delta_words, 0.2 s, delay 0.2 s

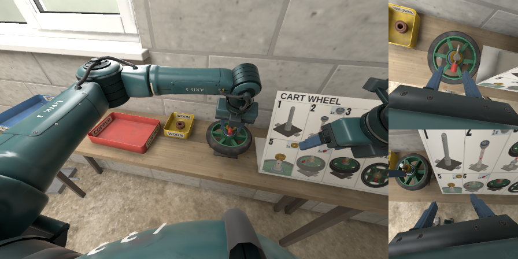R 319 282 245, 0 89 46, 100 -1 2, 78. L 127 342 383, 7 93 35, 97 1 -23, 46. Base. Head 14 43. Camera 1306, 0 68 73, 100 0 0

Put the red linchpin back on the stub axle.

R right 0 L left 63 up 32 near 19 tipaway 2 cw 10 tipright 1 open 24
